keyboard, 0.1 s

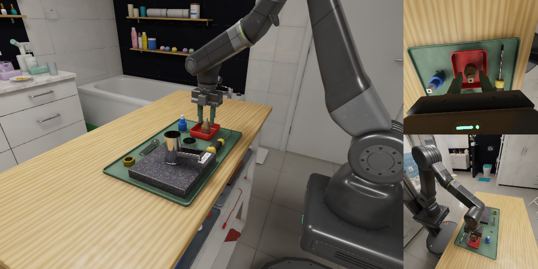R 27 357 794, 0 100 0, 89 0 -45, 38. Base. Camera 419, 1 47 88, 100 -3 0

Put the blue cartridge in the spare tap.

> r4
